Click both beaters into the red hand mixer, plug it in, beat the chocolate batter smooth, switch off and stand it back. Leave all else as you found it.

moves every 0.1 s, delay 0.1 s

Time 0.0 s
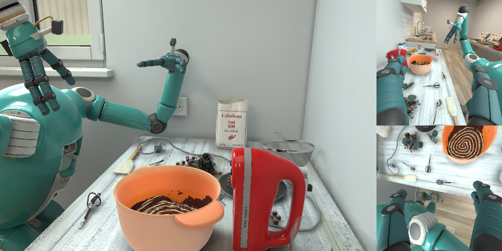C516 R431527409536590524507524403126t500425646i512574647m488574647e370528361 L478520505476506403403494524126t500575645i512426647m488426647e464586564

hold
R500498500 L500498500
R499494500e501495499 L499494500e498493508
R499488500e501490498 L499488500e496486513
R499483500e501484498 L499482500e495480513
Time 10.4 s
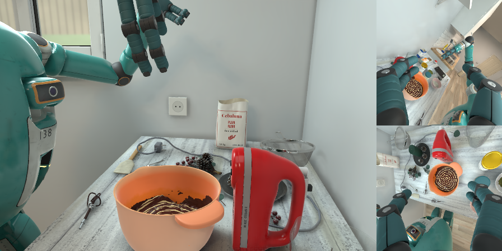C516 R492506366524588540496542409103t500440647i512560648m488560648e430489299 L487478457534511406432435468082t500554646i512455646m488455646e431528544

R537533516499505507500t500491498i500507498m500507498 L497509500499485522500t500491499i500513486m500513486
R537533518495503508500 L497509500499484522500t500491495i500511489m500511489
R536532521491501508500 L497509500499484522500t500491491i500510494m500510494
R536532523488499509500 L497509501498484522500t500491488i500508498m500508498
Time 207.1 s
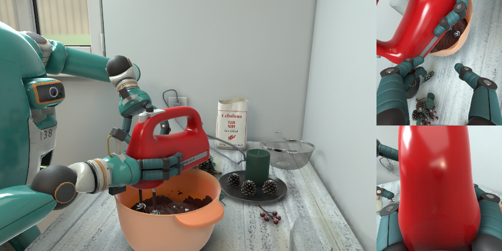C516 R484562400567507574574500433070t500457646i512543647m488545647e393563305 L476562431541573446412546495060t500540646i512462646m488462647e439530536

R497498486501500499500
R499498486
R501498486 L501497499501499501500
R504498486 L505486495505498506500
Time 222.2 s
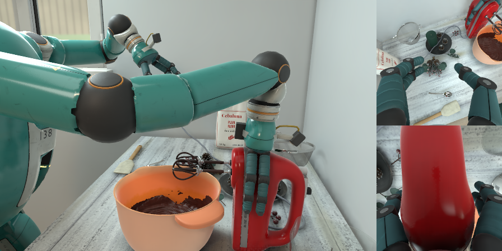C516 R531570388491600501488500401124t500429644i512571645m488569646e473522349 L485531476565571473451512414060t500539646i512462646m488462647e417510557

R499465500t500516504i500487504m500489503e503477498
R499457500t500503501i500495501m500497501e503465497
R500454500t500508503i500490502m500491502e502459498
R499452499t500520502i500481502m500481502e500457499
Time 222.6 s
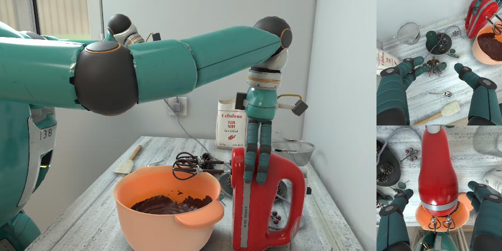C516 R531554388492600501488500401110t500437647i512563648m488564648e474509348 L485531476565571473451512414060t500539646i512462646m488462647e417510557

R497454498500500499500t500501500i500498500m500499500e497460497
R487461494500500496500t500491497i500508498m500507498e491469480
R475473489499500493500m500512497e483477462
R466485484499500490500e476485450
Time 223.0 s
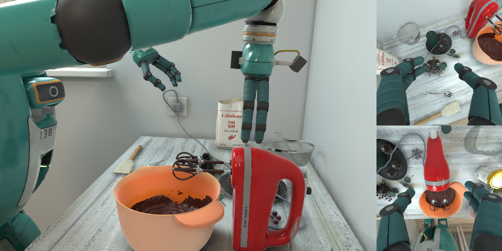C516 R524537385500600500488500401112t500435646i512564647m488564647e470495339 L485531476565571473451512414060t500539646i512462646m488462647e417510557

R461491482499500488500
R457496480499500487500
R453495479498500485500
R450494478498500484500
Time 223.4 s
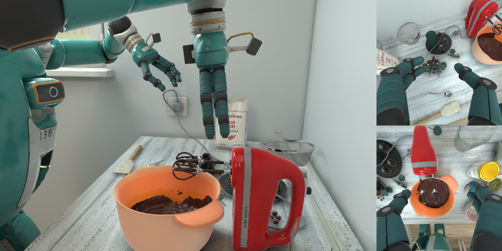C516 R505534376521598497488500401115t500434646i512565647m488565646e455491317 L485531476565571473450512414060t500539646i512462646m488462647e417510557

R450494478498500485500
R463496483499500489500
R484498492
hold
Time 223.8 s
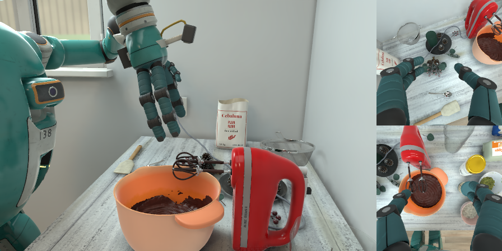C516 R492532370534594496488500401115t500434646i512565647m488565646e441487305 L485531476565571473451512414060t500539646i512462646m488462647e417510557

hold
hold
hold
hold
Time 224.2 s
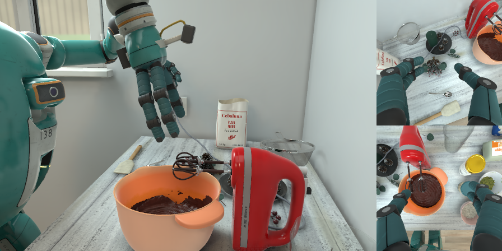C516 R493532370534594496488500401115t500434646i512565647m488565646e441487305 L485531476565571473451512414060t500539646i512462646m488462647e417510557

hold
hold
hold
hold
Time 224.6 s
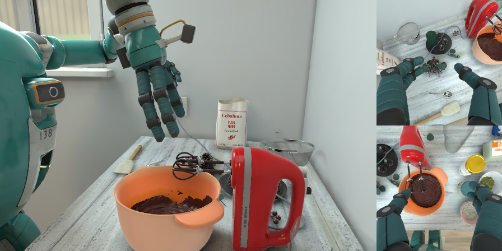C516 R493532370534594496488500401115t500434646i512565647m488565646e441487305 L485531476565571473451512414060t500539646i512462646m488462647e417510557

hold
hold
hold
hold
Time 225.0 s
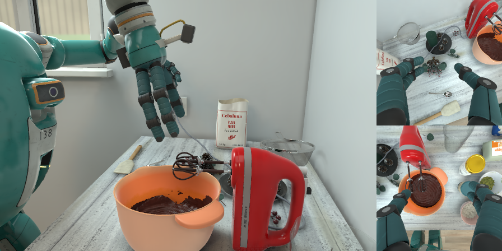C516 R493532370534594496488500401115t500434646i512565647m488565646e441487305 L485531476565571473451512414060t500539646i512462646m488462647e417510557

done
